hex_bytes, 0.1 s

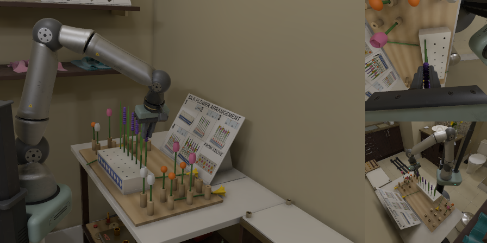R -108 447 1212, -19 93 32, -87 -1 -50, 13. Camera 670, 1 31 95, 100 -4 0

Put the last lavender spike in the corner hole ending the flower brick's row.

801800804800800800BFF
